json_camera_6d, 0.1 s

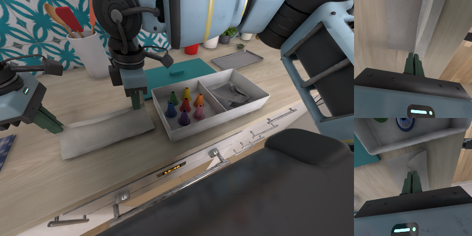R -122 -41 351, -14 67 73, 40 71 -57, 2. L -309 23 301, 0 63 78, 40 71 -58, 2. Base. Head -24 52. Camera 1237, 0 -62 -78
{"right": {"position": [-0.122, -0.041, 0.351], "rotation": [0.905, -0.217, 0.367, 0.404, 0.712, -0.574], "gripper": 0.002}, "left": {"position": [-0.309, 0.023, 0.301], "rotation": [0.917, -0.309, 0.254, 0.400, 0.712, -0.578], "gripper": 0.002}, "base": [0.000, 0.000, 0.000], "head": [-0.420, 0.902]}

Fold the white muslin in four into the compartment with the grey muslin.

{"right": {"position": [-0.136, -0.045, 0.396], "rotation": [0.904, -0.216, 0.368, 0.403, 0.716, -0.570], "gripper": 0.000}, "left": {"position": [-0.322, 0.020, 0.346], "rotation": [0.917, -0.308, 0.255, 0.399, 0.716, -0.573], "gripper": 0.000}, "base": [0.000, 0.000, 0.000], "head": [-0.418, 0.901]}
